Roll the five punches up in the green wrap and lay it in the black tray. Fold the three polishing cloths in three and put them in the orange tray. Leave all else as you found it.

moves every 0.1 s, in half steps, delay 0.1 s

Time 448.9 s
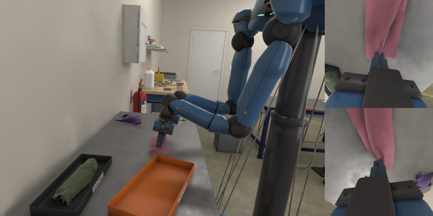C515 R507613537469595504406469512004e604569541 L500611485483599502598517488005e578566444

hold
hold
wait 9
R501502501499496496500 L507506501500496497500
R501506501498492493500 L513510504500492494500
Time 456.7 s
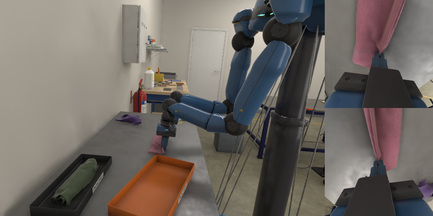C515 R509616538479598500402479501004e600568541 L506619493493600500600507504003e575565448

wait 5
R497498500500500497500 L499502499
R496494499501500496500 L499494499499502501500
R493488499500500494500 L496482499500504506500
R494486500500502494500 L494472500500504508500
R493482502500502494500 L496468501500504508500
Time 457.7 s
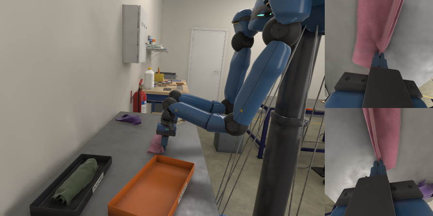C515 R507614538482598500402482502004e597568541 L505617493490600500599510502003e576565448

R492480500501502496500 L496466501500504508500
R492478500 L492466500499502510500
R490472499500502503500 L489468500499502510500
R489468497500502506500 L489466500500504508500
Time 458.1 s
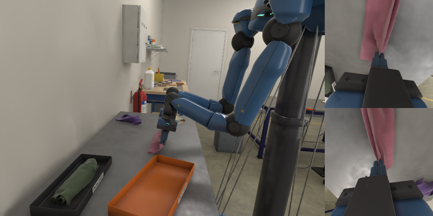C515 R506610538484599501401484503004e593568540 L504610493484599500599516500003e577565447

R487464499500502508500 L487464499500504508500
R489464500500504508500 L484466499500502508500
R492468500500504508500 L486468500500502506500
R493476499500502508500 L490476499500502506500
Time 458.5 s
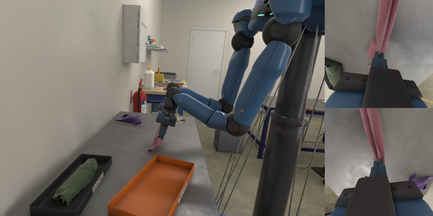C515 R503602538478598501403478505004e592568540 L500602493477597500597523498003e576565448

R494484500 L493484499
R497492500500500503500
hold
L500500500
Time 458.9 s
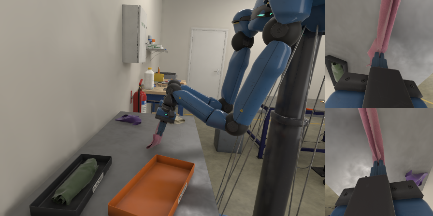C515 R502599538475597501403475506004e593568540 L499599493475597501597525497003e576565448

hold
hold
hold
hold
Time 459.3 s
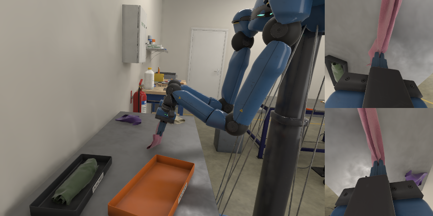C515 R502599538475597501403474506004e593568540 L499599493475597501597525497003e576565448

hold
R500498500
hold
hold
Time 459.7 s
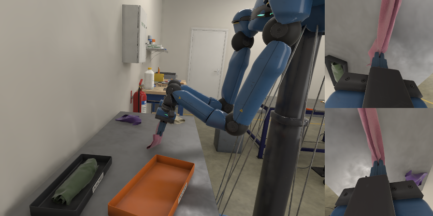C515 R502599538475597501403475506004e592568540 L499599493475597501597525497003e576565448

hold
L500498500
R499492496501502501500 L497490497500502503500
R498482490500504503500 L493482493500504506500
R497470486500506506500 L488472486500508506500
R495462482500508508500 L484462482502510507500
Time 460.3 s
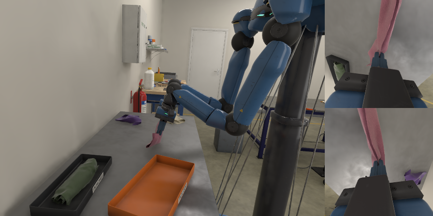C515 R502597537474596502404474507004e592568540 L498597493473596501596527496003e576565448

R495458479500508508500 L483456481502512510500
R495458479502508507500 L484458482500510508500
R495466485500506506500 L486466486500508506500
R497478492500504503500 L490476490500506506500
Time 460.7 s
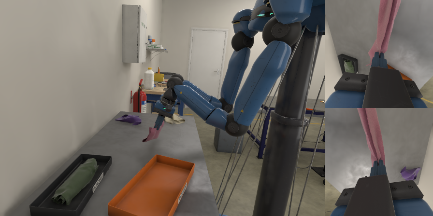C515 R501588532468595504406468512003e591567539 L495588488468595504594532488003e575565447

R500490494500502503500
L499498499
R500500500
hold
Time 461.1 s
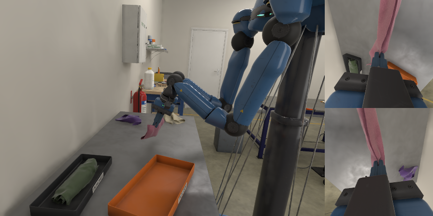C515 R500585531466594505407466514003e590567539 L493585487466594505593535486003e575565447

hold
B500501500
B500507500
B499518500
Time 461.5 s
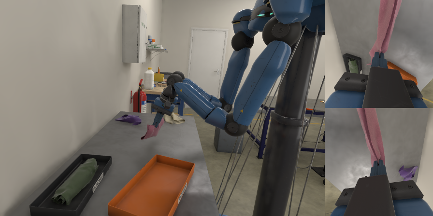C515 R500585531466594505407466514003e590567538 L493585487466594505593535486003e575565447

B499531500
L501498490 B499541500
B499548500
B498551500
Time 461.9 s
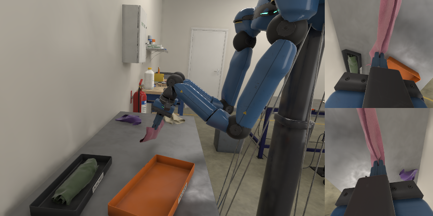C515 R500585520466594505407466514003e589567526 L493585476466594505593535486003e574565434

B498552500
B499550500
B499544500
B499536500
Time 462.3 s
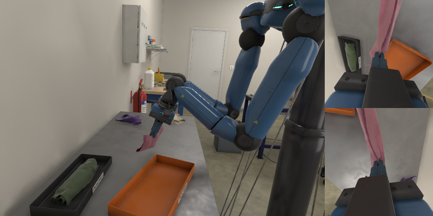C515 R498585493466594505407466514003e588567499 L491585450466594505593535486003e573565407

B499526500
B500514500
hold
hold
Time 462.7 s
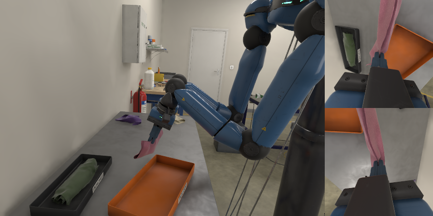C515 R498585483466594506407466514003e588567492 L491585439466594506593535486003e572565400

hold
hold
hold
hold
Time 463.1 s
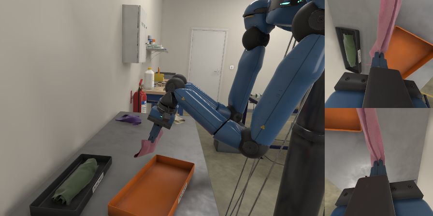C515 R498585485466594505407466514003e588567492 L491585442466594505593535486003e572565400

hold
hold
hold
hold
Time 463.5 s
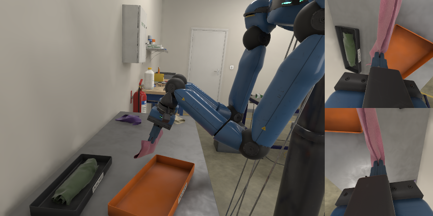C515 R498585484466594505407466514003e587567492 L491585441466594505593535486003e572565400

hold
R501500490500502500500 L498500490500502500500
R502500480500504500500 L498500482
R505500469500506500500 L497500469500506500500
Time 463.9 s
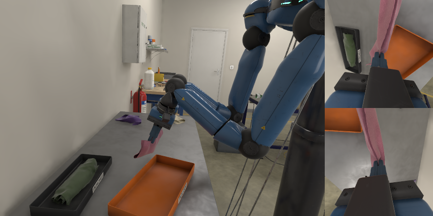C515 R498585484466594505407466515003e587567492 L491585440466594505593535485003e572565400

R506500456500508500500 L495500459500508500500
R507500446500508500500 L493502449500510500500
R509500439500510500500 L493502441500510500500
R509502433499512501500 L493502438500510500500
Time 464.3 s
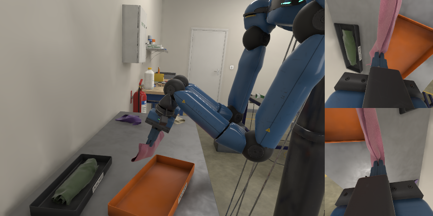C515 R499586475467594507408466519003e587567490 L490586432466594507592535480003e574566396

R509502433499510501500 L495502439500510500500
R509502439500510500500 L495502442500510500500
R509502445499508499500 L495502445500508500500
R506504448499508499500 L496504449497506500500
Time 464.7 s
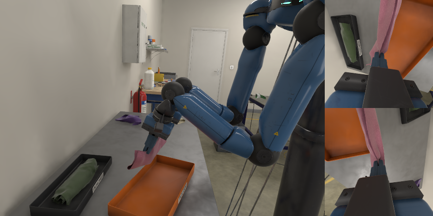C515 R501586461467594510410465527003e585566486 L488586418467594510590534473003e576567392

R506508448500508500500 L496508452497506500500
R506510448500506500500 L498510451500506500500
R506512448499506501500 L499512449500506500500
R506514450499506501500 L498514453500506500500
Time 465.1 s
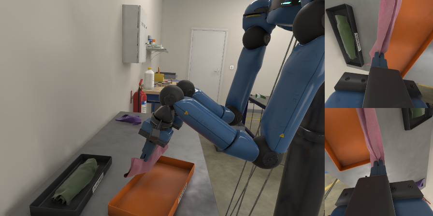C515 R502588449468594512411466532003e582565481 L487588407468594511589534469003e577567389

R506516456500504500500 L498516459500504500500
R506518467 L499518469499504501500
R504520479499502499500 L502520480
R504522490 L501522490
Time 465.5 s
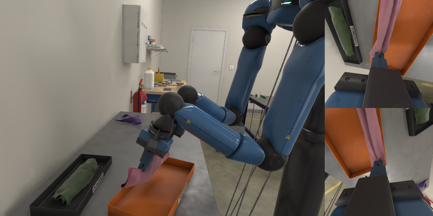C515 R503592439468594513413466534003e581564478 L487592398468594513587535465003e580567387

R503524497 L503524497
R503528500 L503530500
R503532500 L503532500
R501532499 L501530499
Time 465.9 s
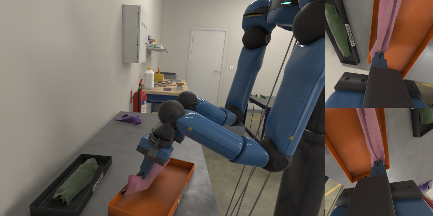C515 R504597438469594513413466535003e582565478 L487597397468594512587535465003e582568387

R503530500 L503528497
R506524497500500503500 L506526497
R508520497 L508522497501500501500
R511518497501500504500 L511518497501500504500
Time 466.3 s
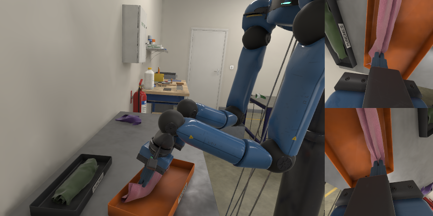C515 R504604438468594513413466535003e584565479 L488604397468594512587534465003e584568387

R513518496501502504500 L513518496501500504500
R515518495501502504500 L515516495503500506500
R515516493503500506500 L517516494503500506500
R517516494503500506500 L517514494501500504500
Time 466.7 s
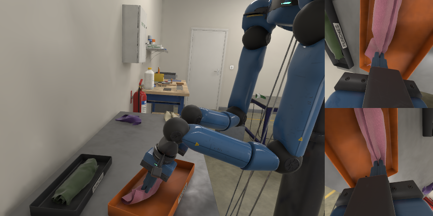C515 R507608437465593514414462535003e588566481 L491608395464592514586538466003e591568387

R517516494501500504500 L517516494501500504500
R517516494500500506500 L515518493501500504500
R518518493 L518518493501500504500
R518518493501500504500 L520518494501500504500
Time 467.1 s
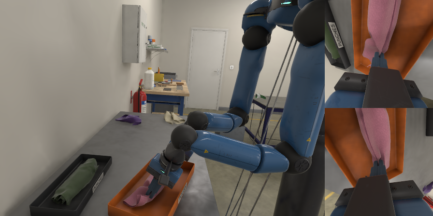C515 R511611435462591515416459534003e590567482 L494612394462591515585541466003e595569387

R518516493 L518518493501500504500
R515512495501500501500 L514514494
R510510496501500501500 L510508496
L504504499
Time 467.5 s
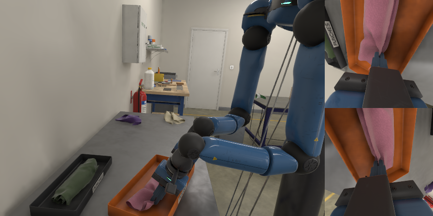C515 R514615434460590516416457534003e592567483 L498615393460590516584544467003e601568387

hold
hold
R501500501
hold
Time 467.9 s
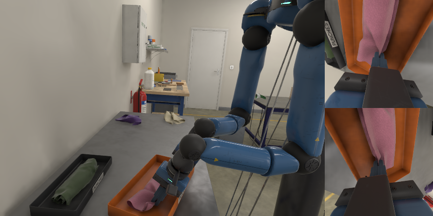C515 R515616433460590516416456533003e592567483 L498616392460590516584543467003e602568387

hold
L501500499
R501500499
hold
hold
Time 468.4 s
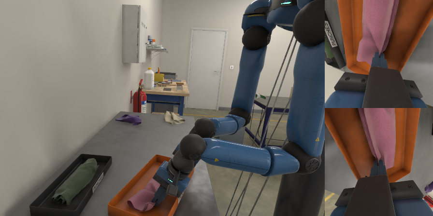C515 R515616433460590516416456533003e592567483 L498616392460590516584543467003e602568387

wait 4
R499500499500500500513 L500498500500500500513
hold
R499498501499502499500
R499498501 L499500499499502499500
R499498499497500497500 L500500497499502496500
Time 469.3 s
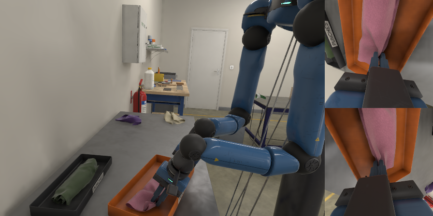C515 R515616433460590516416457534011e592567483 L498616392460590516584543467016e602568387

R501500499497500494500 L501500499497500494500
R510500496496500487500 L508500497494500489500
R515500493493500482500 L517500494493500482500
R518498493491500478500 L520498491491500478500
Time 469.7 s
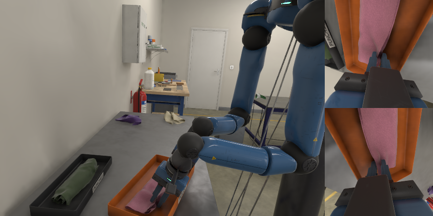C515 R516616433467593513414464535016e591567482 L500616391466593513586536465016e598568387

R520496494491500478500 L520494491492500476500
R513482496493500482500 L513482496493500482500
R506470497496500487500 L506470500496500487500
R501464499498500493500 L500464500497500492500
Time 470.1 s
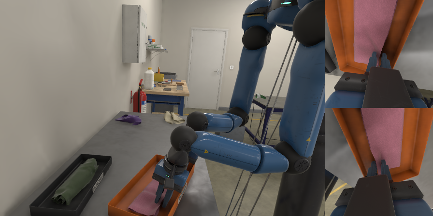C515 R519614432480598508410478537016e589567481 L503614390479597508590522463016e594569387

R500468500499500496500 L501468499
R500480500 L500480500499500499500
L500494500
hold
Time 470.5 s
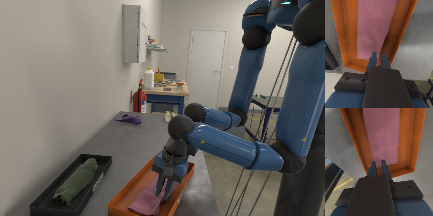C515 R519608431483598506409482537016e587566480 L503608390483598507591518463016e591568387

hold
L497504503500500494500
L494510506498500490500
L492516506497500489500
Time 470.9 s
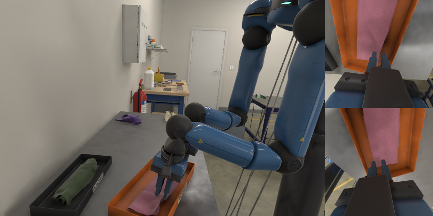C515 R520608431483598506409482537016e587566480 L503608390486599506592516463016e590568387

L493518504496500487500
L500518503496500490500
L503518500496500493500
L508520497497500494500
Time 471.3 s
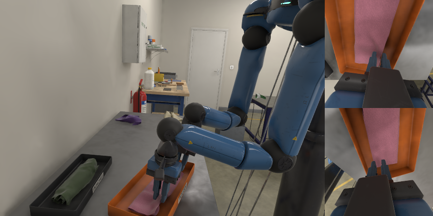C515 R519608431483598506409482537016e587566480 L502613391494600503592506462016e584568387

L508520497499500496500
L507518498
L504508499499500499500
L504492499500500500500
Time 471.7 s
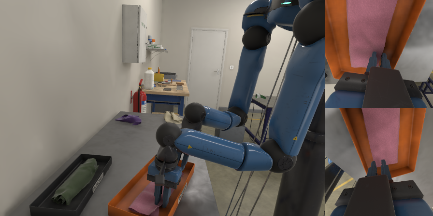C515 R520608431483598506409482537016e587566480 L503617391496600502593504462016e584568387

L501476499501500501500
L500468500501500504500
L500468500501500504500
L500480500
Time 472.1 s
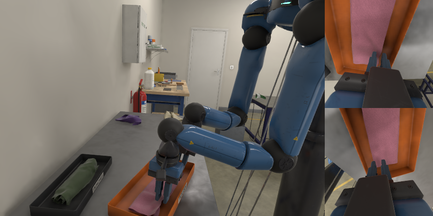C515 R519608431483598506409482537016e587566480 L503611391495600502592506462016e585568387

hold
hold
hold
R499482510500498500510 L499476504501494504510
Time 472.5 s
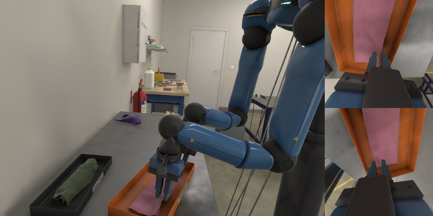C515 R519608431483598506409482537016e587566480 L503610390494600503592506462016e585568387

R493462521 L495452509503490511500
R491452533 L489438514505488515500
R488452541500500497514 L486434517505488515524
R485462553499502499500 L483442517504488513500
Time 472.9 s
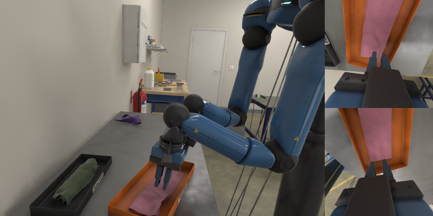C515 R518598438484599506408483537030e586566481 L501598393484599505594517471026e585568387

R484472563499506501500 L480456515504488513500
R486480578499510501500 L478464515503488514500
R485482591497512503500 L476468516503490514500
R485484596496514504500 L475468517503490514500
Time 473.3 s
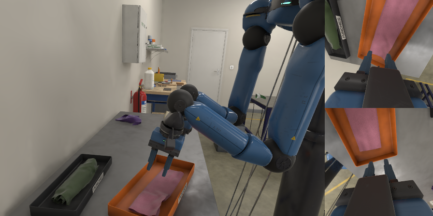C515 R515594452483599505411483542030e588567485 L497590396475597505594526479040e584568388

R485484596493516504500 L475470517503490514500
R486488589493516504500 L478476515503492511500
R486490578496516504500 L480480512502494510500
R490492560497512503500 L485486507502494507500
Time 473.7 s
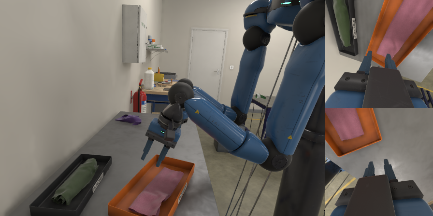C515 R512591472481598501417483552030e592568491 L492584400466594506593535486040e582568388

R494494538499508501500 L490492504501496504500
R498498517 L496496501
hold
hold
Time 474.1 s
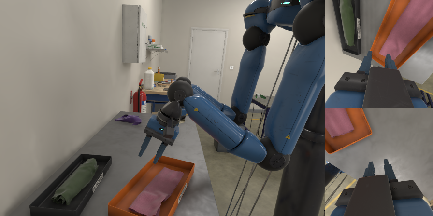C515 R511590479480598501420483557030e593568492 L490582400463593505592537488040e581568389

hold
hold
B500498500
B500490500
B500478500
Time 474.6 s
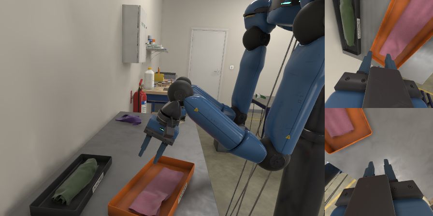C515 R511590479480598502420483557030e593568493 L490582401463593505592537488040e581568389

B500466500
B500457499
B500451499
B500447499
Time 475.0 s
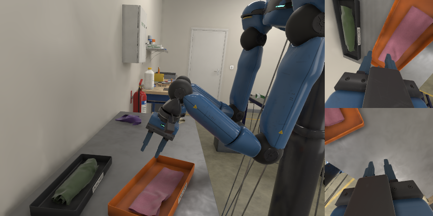C515 R512590492480598502420482557030e594568506 L491582413463593506592537488040e582568402

B500446500
B500448500
B500453500
B501459499
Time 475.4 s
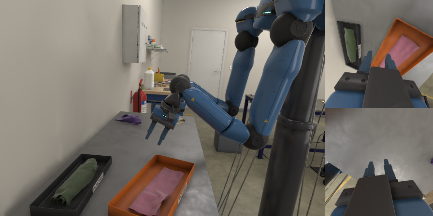C515 R514590519480598502420483557030e596568534 L493582441463593505592537488040e584568430

B501467499
B500477500
L500502494500500500500 B499489500
hold
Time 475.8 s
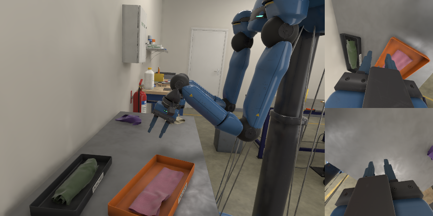C515 R515590532480598501420483557030e597568544 L494582454463593505592537488040e585568440

R500498492501500501500 L501500490
R500498494
hold
hold
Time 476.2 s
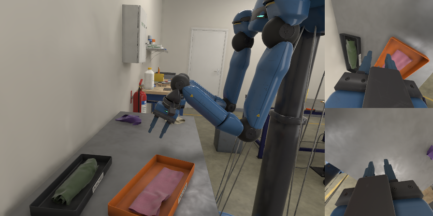C515 R515590531479598502420482557030e597568545 L495582452463593505592537488040e585568441

hold
hold
L500500497
hold
